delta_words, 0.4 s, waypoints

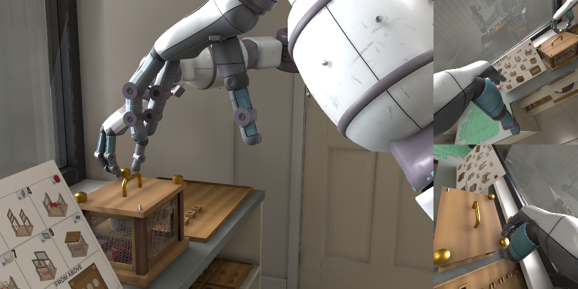R -222 350 1267, 2 100 3, -85 4 -53, 30, tips 21 32 153, 33 83 155, 9 83 154. L -26 133 665, 0 100 -1, 94 0 -33, 119, tips 21 14 152, 30 -130 154, 6 -130 154. Base. Camera 543, 0 23 97, 100 0 0

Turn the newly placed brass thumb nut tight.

R left 1 tipnear 1 ccw 32 tipright 1 open 1t500500500i500500500m500500500 L right 0 B500500500
